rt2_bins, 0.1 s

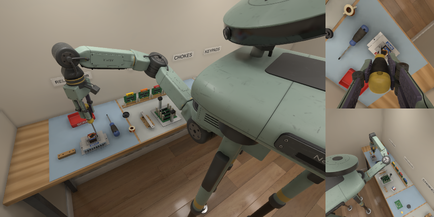R 629 289 204, 0 -1 -100, -52 85 0, 31. Base. Camera 66 419 637, 53 -56 -64, -71 -70 3

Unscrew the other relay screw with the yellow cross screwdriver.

0 128 128 131 128 128 128 255 128 128 128
